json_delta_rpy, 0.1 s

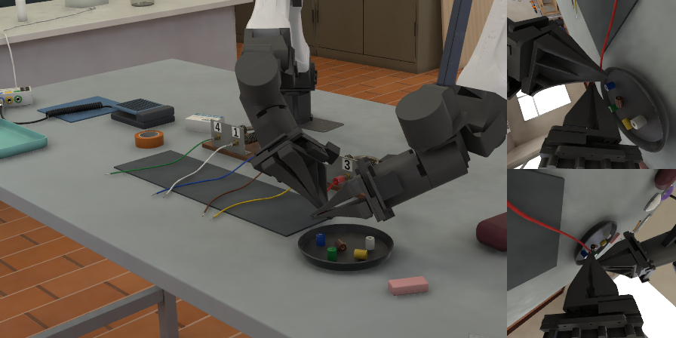R 468 98 856, 29 73 -63, -45 68 58, 0. L 497 108 864, 63 -66 -40, -1 51 -86, 1. Camera 1302 758 1293, -68 -65 -33, -68 73 -4

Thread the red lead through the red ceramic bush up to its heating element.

{"left": {"grip": 0.34}}
